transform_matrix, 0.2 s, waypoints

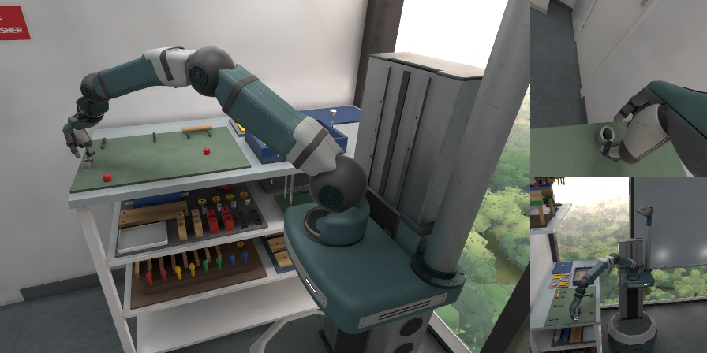R 615 -498 48, 0 0 -100, 73 -68 0, 20, tips 15 22 124, 15 71 125, 6 43 74. Base. Camera 371 484 460, -27 -83 -49, -95 31 1
matrix: 0.682 0.732 0.001 0.615 0.732 -0.682 -0.002 -0.498 -0.001 0.002 -1.000 0.048; gripper: 0.020; thumb: 0.015 0.022 0.124; index: 0.015 0.071 0.125; middle: 0.006 0.043 0.074
base: 0.000 0.000 0.000

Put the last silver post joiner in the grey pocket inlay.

matrix: 0.682 0.731 0.000 0.615 0.731 -0.682 -0.002 -0.498 -0.001 0.001 -1.000 0.034; index: 0.015 0.071 0.126
